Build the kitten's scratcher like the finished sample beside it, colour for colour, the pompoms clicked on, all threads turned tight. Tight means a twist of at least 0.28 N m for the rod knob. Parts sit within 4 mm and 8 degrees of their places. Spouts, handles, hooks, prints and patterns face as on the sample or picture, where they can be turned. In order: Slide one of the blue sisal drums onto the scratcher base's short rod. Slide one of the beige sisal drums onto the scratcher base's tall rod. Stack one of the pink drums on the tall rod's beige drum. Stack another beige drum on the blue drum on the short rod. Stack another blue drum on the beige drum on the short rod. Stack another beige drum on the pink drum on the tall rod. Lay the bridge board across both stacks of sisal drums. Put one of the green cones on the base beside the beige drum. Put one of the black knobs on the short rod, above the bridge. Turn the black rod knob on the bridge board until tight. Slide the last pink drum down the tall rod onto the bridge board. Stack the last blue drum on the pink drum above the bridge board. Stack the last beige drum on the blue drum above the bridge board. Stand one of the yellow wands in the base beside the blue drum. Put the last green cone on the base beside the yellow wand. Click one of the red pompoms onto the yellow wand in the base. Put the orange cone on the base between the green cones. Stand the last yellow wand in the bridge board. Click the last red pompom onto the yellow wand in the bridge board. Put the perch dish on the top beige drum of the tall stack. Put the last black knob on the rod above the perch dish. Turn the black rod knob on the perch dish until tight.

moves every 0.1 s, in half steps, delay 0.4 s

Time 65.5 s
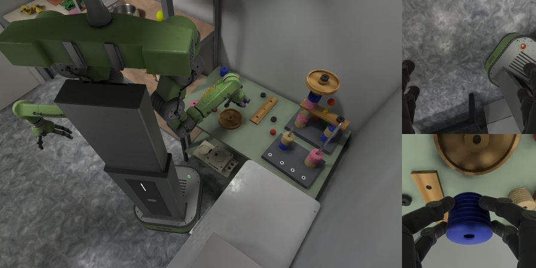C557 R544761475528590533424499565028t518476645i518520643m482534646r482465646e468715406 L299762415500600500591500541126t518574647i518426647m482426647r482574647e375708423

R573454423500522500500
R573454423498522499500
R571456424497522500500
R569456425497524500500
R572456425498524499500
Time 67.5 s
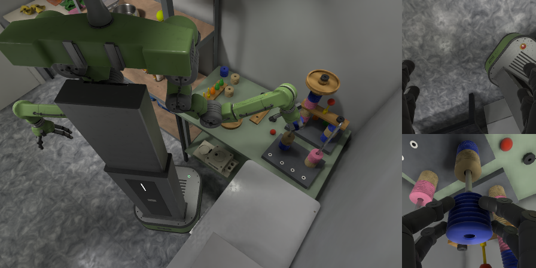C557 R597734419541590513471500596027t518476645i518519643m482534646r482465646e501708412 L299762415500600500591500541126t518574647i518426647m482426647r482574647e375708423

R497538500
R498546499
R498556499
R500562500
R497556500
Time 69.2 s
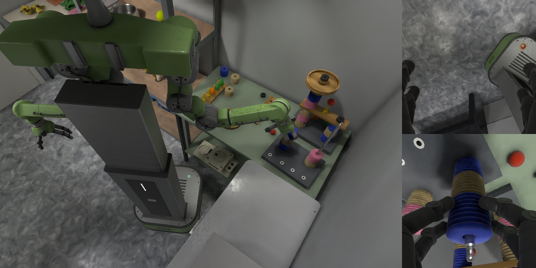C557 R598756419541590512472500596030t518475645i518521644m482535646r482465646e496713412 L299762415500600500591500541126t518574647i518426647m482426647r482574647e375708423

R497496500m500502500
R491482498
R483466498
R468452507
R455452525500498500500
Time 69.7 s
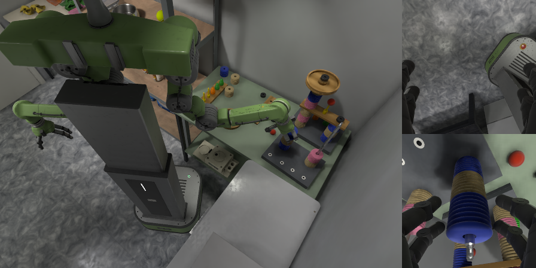C557 R598756419541590512472500596065t518459647i518540646m482541646r482459646e496713412 L299762415500600500591500541126t518574647i518426647m482426647r482574647e375708423

R443470554500494500500
R441492578500490500500
R442508592499486502500
R447514596500484500500
R449518596502484501500
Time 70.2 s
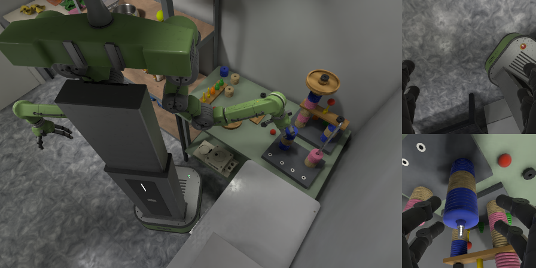C557 R590747422541590513471500596066t518459647i518541646m482541646r482459646e492713413 L299762415500600500591500541126t518574647i518426647m482426647r482574647e375708423

R451520597502484501500
R455520599502482501500
R455522599502482501500
R458522598502482501500
R460524600503482500500
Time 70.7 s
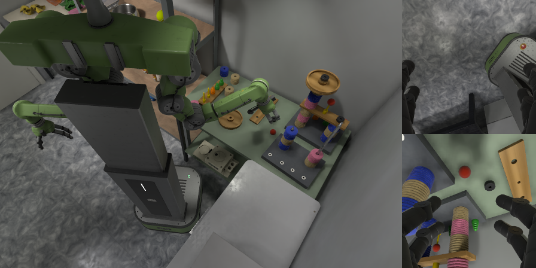C557 R576749446539590517460500592066t518459647i518541646m482541646r482459646e481714414 L299762415500600500591500541126t518574647i518426647m482426647r482574647e375708423

R461524601503482500500
R461526601502482501500
R464524601500484500500
R464526601500484500500
R465526602503482500500
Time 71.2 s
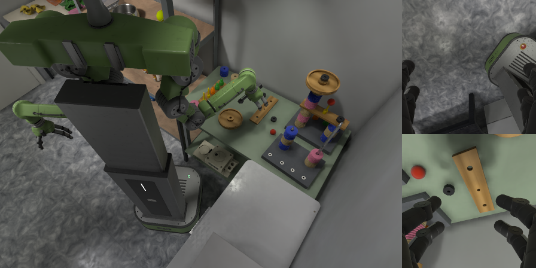C557 R565755471536590523446500584066t518459647i518541646m482541646r482459646e480715415 L299762415500600500591500541126t518574647i518426647m482426647r482574647e375708423

R468528602503482500500
R470528600502482501500
R470528600502482501500
R471528602502484501500
R471530602502484501500
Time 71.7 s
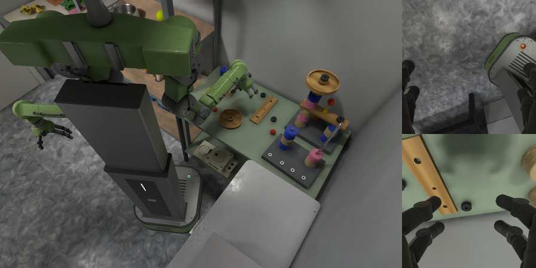C557 R555762498533590528435501576066t518459647i518541646m482541647r482459646e484716421 L299762416500600500591500541126t518574647i518426647m482426647r482574647e375708423

R474532601502482501500
R475534600503482500500
R476534595503484500500
R478534587502486501500
R487532565502490501500
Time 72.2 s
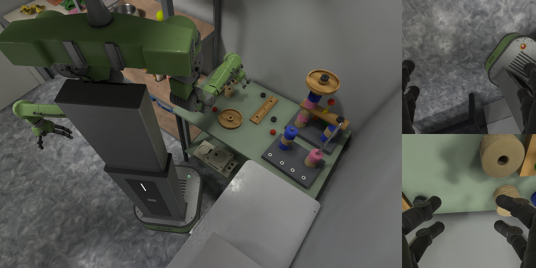C557 R547770524528591532424500565066t518459647i518541646m482541647r482459646e490714436 L299762416500600500591500541126t518574647i518426647m482426647r482574647e375708423

R493528542500494500500
R497516519
hold
R501498496503500500500
hold
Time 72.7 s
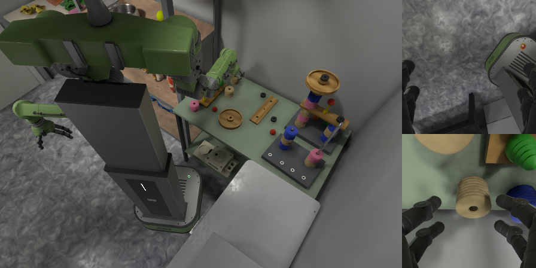C557 R541779545524591535417500556066t518459647i518541646m482541647r482459646e495707453 L299762416500600500591500541126t518574647i518426647m482426647r482574647e375708423

R501500498
hold
hold
R500520497
R500538497
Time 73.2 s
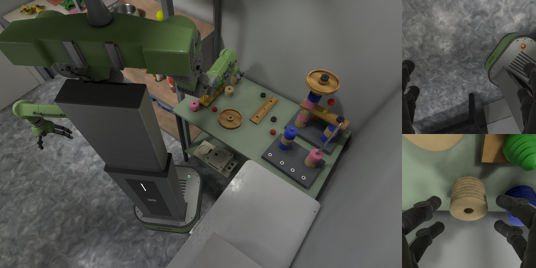C557 R541780547524590536417500555066t518459647i518541646m482541647r482459646e496706456 L299762415500600500591500541126t518574647i518426647m482426647r482574647e375708423

R500546497
R501538498500500500500
R500524497
hold
hold
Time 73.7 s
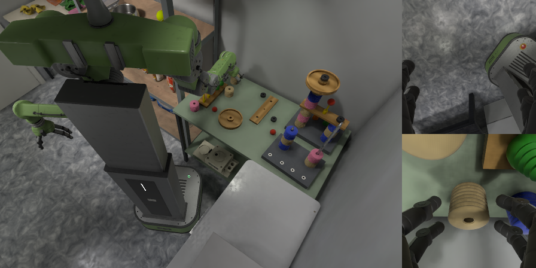C557 R541786547524590536417500555066t518459647i518541646m482541647r482459646e496706457 L299762416500600500591500541126t518574647i518426647m482426647r482574647e375708423

R500498497
Rt500503500i500497500m500497500r500503500
R500500500t500508500i500492500m500492500r500509500
R500502500t500512500i500488500m500488500r500512500
Rt500504500i500497500m500497500r500503500
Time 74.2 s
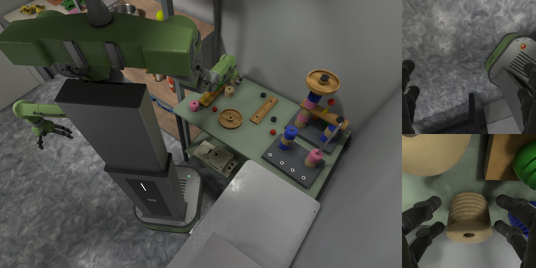C557 R541790547524591535417500555066t518459647i518541646m482541647r482459646e497704459 L299762416500600500591500541126t518574647i518426647m482426647r482574647e375708423

R500500497t500502499i500496499m500495499r500505499
Rt500503498i500492498m500490498r500510498
Rt500507498i500488497m500485497r500515497
hold
R501494498i500495499
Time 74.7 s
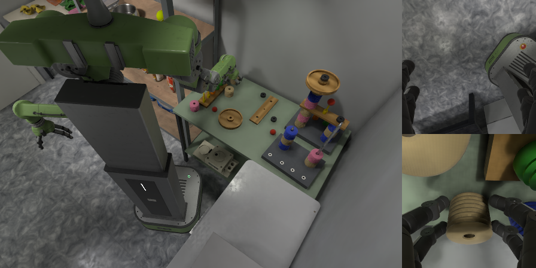C557 R541791547524590536417500555048t518468647i518532646m482535647r482465646e497704460 L299762416500600500591500541126t518574647i518426647m482426647r482574647e375708423

R502474494
R507450485500502500500
R518434460500508500500
R529428438500512500500
R537430423500516500500
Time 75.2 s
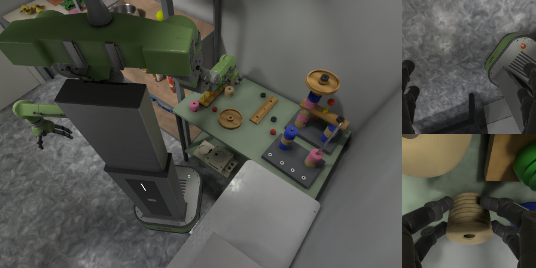C557 R541790547524591535417500555030t518475645i518521644m482534646r482466646e497704460 L299762416500600500591500541126t518574647i518426647m482426647r482574647e375708423

R543430419500518500500
R546434416500518500500
R546434416500518500500
R544436414498518499500
R546434413498518499500
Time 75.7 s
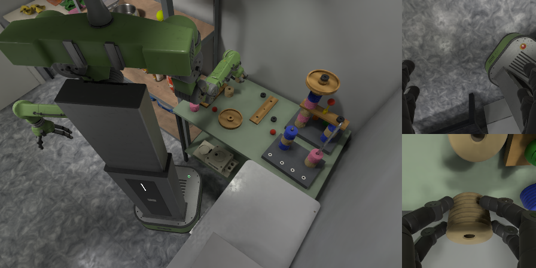C557 R547774534527590533422500563030t518475645i518521644m482534646r482466646e495710447 L299762415500600500591500541126t518574647i518426647m482426647r482574647e375708423

R546436413500518500500
R546438413499518502500
R547438411497518500500
R547438411498518499500
R549438413500518500500
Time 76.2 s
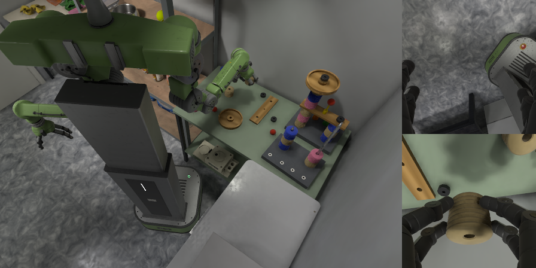C557 R559757513532590529432500574030t518475645i518520644m482534646r482466646e493712435 L299762416500600500591500541126t518574647i518426647m482426647r482574647e375708423

R549438413500518500500
R549440413497518500500
R550440411497518500500
R550440411498518499500
R550440411498518499500
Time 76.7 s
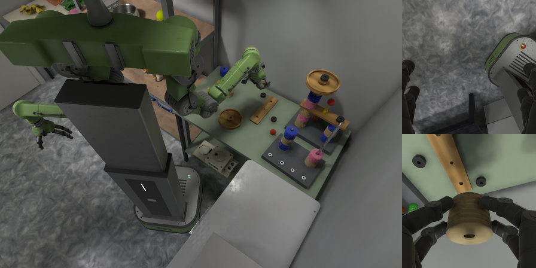C557 R570743493535590525443499582030t518475645i518520644m482534646r482466646e494711428 L299762416500600500591500541126t518574647i518426647m482426647r482574647e375708423

R548442410500518500500
R550442411500518500500
R549442413499518502500
R549442413497518500500
R549442413498518499500
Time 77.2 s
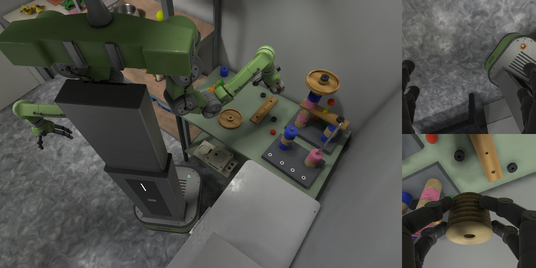C557 R583726468539590518458500591030t518475645i518520644m482534646r482466646e499707425 L299762416500600500591500541126t518574647i518426647m482426647r482574647e375708423

R549444413498518499500
R549444413500518500500
R550444411500516500500
R550446411498516499500
R550446411498518499500
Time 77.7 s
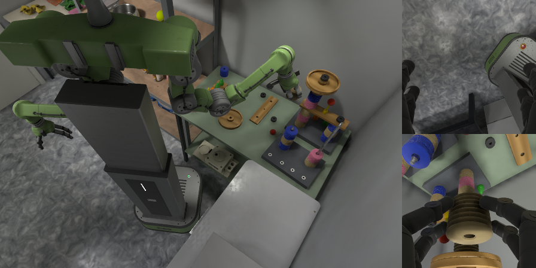C557 R596712445541590512472500596030t518475645i518520644m482534646r482466646e508700422 L299762415500600500591500541126t518574647i518426647m482426647r482574647e375708423

R550446411498518499500
R551448412500518500500
R551450412500518500500
R553452411498518499500
R550458414498516499500
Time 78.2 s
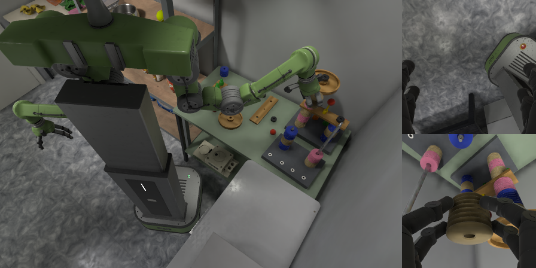C557 R608700425542591507485500599030t518475645i518520644m482534646r482466646e521690416 L299762415500600500591500541126t518574647i518426647m482426647r482574647e375708423

R545470423498514499500
R531496445500510497500
R518516470500506497500
R505516488
R498504499498502499500
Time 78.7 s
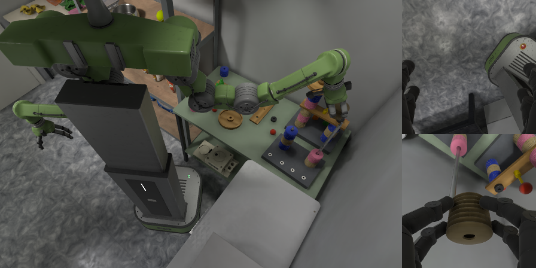C557 R623687400542591500502500600030t518475645i518520644m482534646r482466646e535678408 L299762415500600500591500541126t518574647i518426647m482426647r482574647e375708423

hold
hold
hold
hold
hold
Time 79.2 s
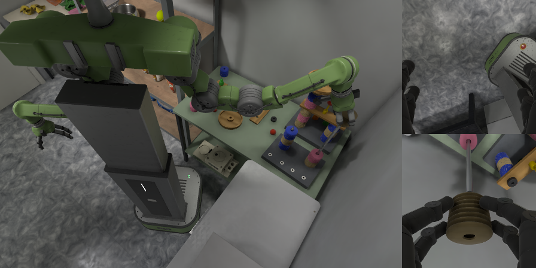C557 R627689394542591498506500600030t518475645i518520644m482534646r482466646e538677404 L299762415500600500591500541126t518574647i518426647m482426647r482574647e375708423

R496498502
hold
hold
hold
hold
hold
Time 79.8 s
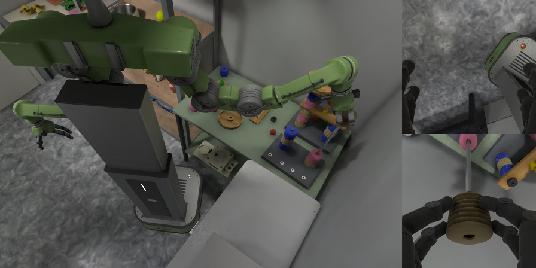C557 R627689394542591497506500600030t518475645i518520644m482534646r482466646e538677404 L299762415500600500591500541126t518574647i518426647m482426647r482574647e375708423

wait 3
R497510500
R498524499
R498534499
R497538500
R497556500
R497576500
R497594500
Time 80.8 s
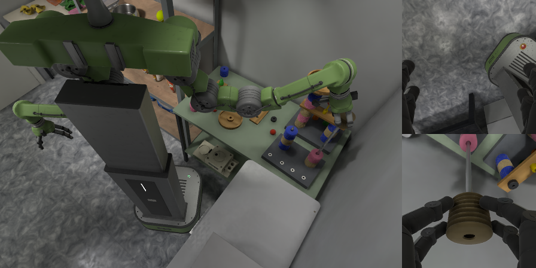C557 R627693394542591497506500600030t518475645i518520644m482534646r482466646e537678404 L299762415500600500591500541126t518574647i518426647m482426647r482574647e375708423

R497606500
R497612500
R497614500
R497612500
R496612502
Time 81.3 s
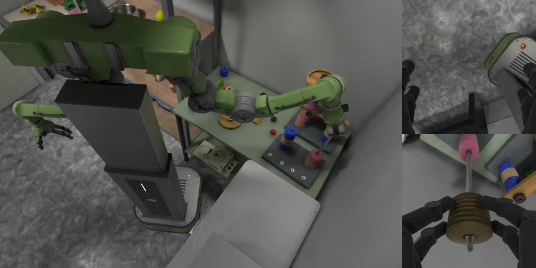C557 R627711394542591497506500600030t518475645i518520644m482534646r482466646e533688405 L299762415500600500591500541126t518574647i518426647m482426647r482574647e375708423

R497608500
R497598500
R497578500
R497556500
R497528500
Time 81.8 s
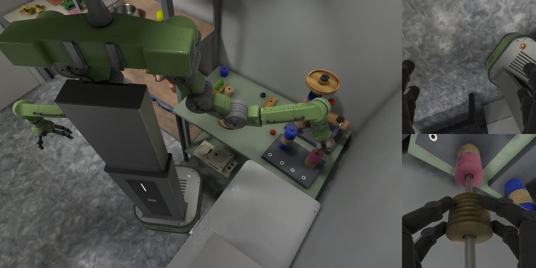C557 R627741394542591497506500600030t518475645i518520644m482534646r482466646e526700406 L299762415500600500591500541126t518574647i518426647m482426647r482574647e375708423

R497508500
hold
hold
hold
R498498499t500499500i500502501m500488498r500512498
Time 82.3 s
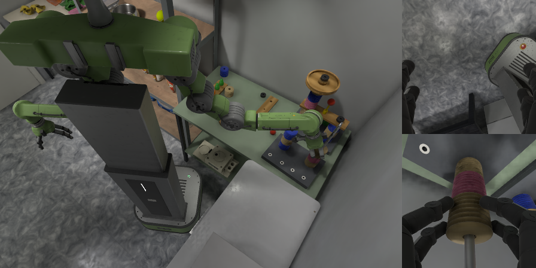C557 R627756394542591497506500600030t518475645i518520644m482534646r482466646e524704406 L299762415500600500591500541126t518574647i518426647m482426647r482574647e375708423

R498496499t500492501i500510502m500496499r500504499
Rt500486502i500518503m500504501r500496501
Rt500487502i500518502m500506501r500493501
Rm500507500r500493501
Rt500497500i500505500m500504500r500496500
R496496502t500498500i500502500
R490482502t500498500i500502500m500501500r500499500
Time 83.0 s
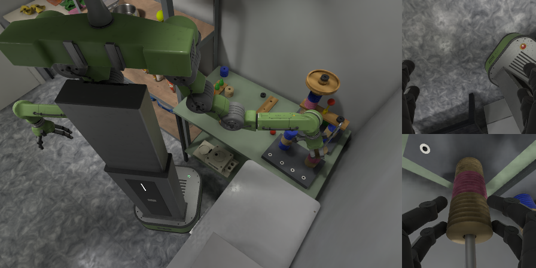C557 R627756394542591497506500600053t518464646i518533646m482537647r482464646e524704406 L299762415500600500591500541126t518574647i518426647m482426647r482574647e375708423

R482462503
R474438512502494501500r500499500
R465428523500490506500
R461426548499484507500
R460434571499478510500
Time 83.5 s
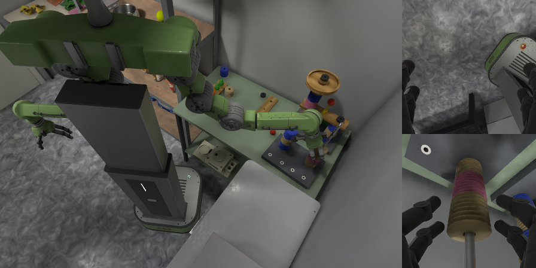C557 R626754394542591497506500600067t518458647i518541647m482542647r482458647e523704406 L299762415500600500591500541126t518574647i518426647m482426647r482574647e375708423

R459450591500474513500
R458464598500474513500
R454484603500476513500
R454498603500476513500
R454514603497474513500
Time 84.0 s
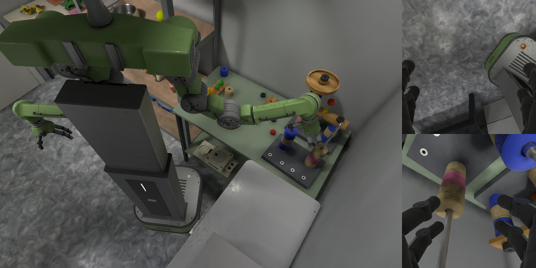C557 R616737405538593502493500600068t518458647i518542647m482542647r482458647e520703409 L299762415500600500591500541126t518574647i518426647m482426647r482574647e375708423

R455526601497474513500
R456536597498476511500
R458544593498476511500
R457552590497474510500
R460558587497474510500
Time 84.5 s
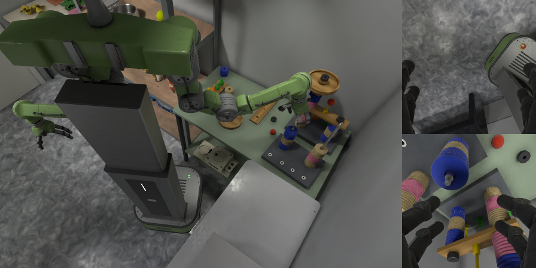C557 R605736431527596507472501596068t518458647i518542647m482542647r482458647e517703417 L299762415500600500591500541126t518574647i518426647m482426647r482574647e375708423

R461564582495476512500
R462568578494476510500
R463572577495476509500
R464576572495476509500
R468578568495476509500
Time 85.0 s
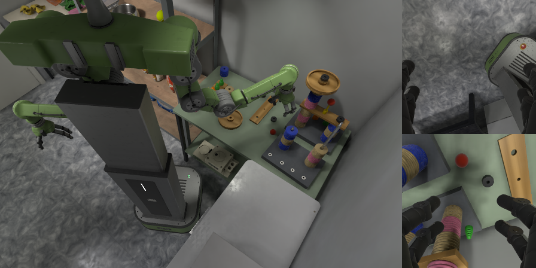C557 R594749455515598508451500587068t518458647i518542647m482542647r482458647e513705425 L299762415500600500591500541126t518574647i518426647m482426647r482574647e375708423

R468584565493476508500
R472584558495476506500
R475580547495478506500
R484566534496482505500
R489548519497488503500
